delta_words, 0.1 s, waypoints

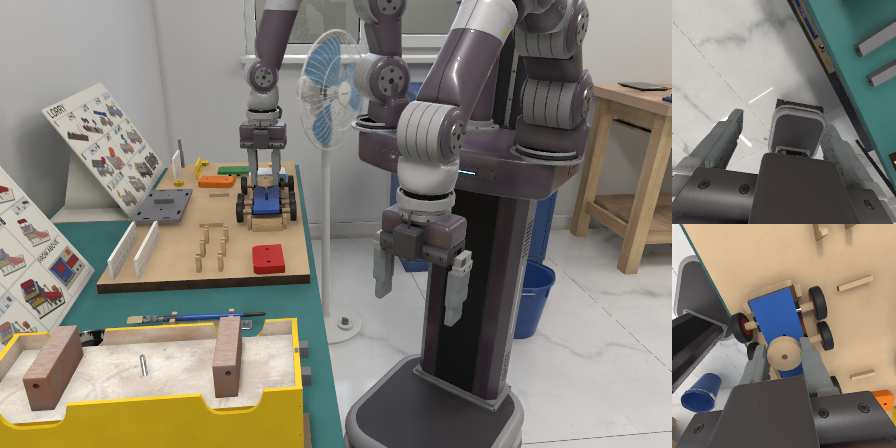R -155 362 1095, 0 100 0, -100 0 2, 38. L 110 359 582, 0 100 0, -79 0 62, 94. Base. Camera 483, 0 40 92, 100 -1 0

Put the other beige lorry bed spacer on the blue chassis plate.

R down 16 away 1 tipaway 0 close 8 L right 0 tipaway 0 B500500500
